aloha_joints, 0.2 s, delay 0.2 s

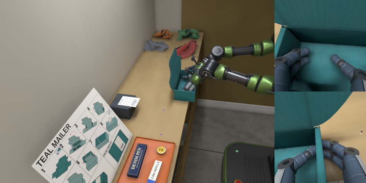R joints -7 -13 97 51 -41 52, 546 -125 885, 79 -6 -61, -5 -100 3, 4, tips 0 -12 142, 12 10 145, -12 10 145. L joints -24 -5 98 25 -51 90, 529 33 883, 60 10 -79, 1 -99 -11, 46, tips 0 33 146, 12 -30 147, -12 -31 147. Torso joints 726. Base. Camera 388 1133 1674, 30 -76 -58, -95 -30 -10
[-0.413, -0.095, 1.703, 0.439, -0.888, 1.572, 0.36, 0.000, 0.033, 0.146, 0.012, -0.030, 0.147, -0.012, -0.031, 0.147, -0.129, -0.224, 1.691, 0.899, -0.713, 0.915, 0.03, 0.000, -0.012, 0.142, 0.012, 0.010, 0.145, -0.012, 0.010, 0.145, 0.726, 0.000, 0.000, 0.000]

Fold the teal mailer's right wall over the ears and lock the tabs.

[-0.416, -0.088, 1.687, 0.432, -0.900, 1.575, 0.45, 0.000, 0.043, 0.147, 0.012, -0.030, 0.147, -0.012, -0.032, 0.146, -0.128, -0.216, 1.633, 0.963, -0.688, 0.830, 0.00, 0.000, -0.005, 0.139, 0.012, 0.003, 0.143, -0.012, 0.002, 0.142, 0.724, 0.000, 0.000, 0.000]
